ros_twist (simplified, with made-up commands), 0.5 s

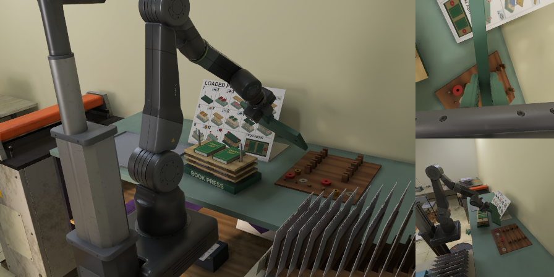R 555 -86 238, 69 4 -72, 70 -30 65, 16. Base. Camera -685 -765 760, 73 56 -39, 59 -81 -7

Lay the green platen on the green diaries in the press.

twist: {linear: {x: -0.112, y: 0.132, z: 0.002}, angular: {x: -0.06, y: -0.65, z: -0.27}}
gripper: {position: 0.000}
cmd_vel: {linear: {x: 0.000, y: 0.000}, angular: {z: 0.000}}
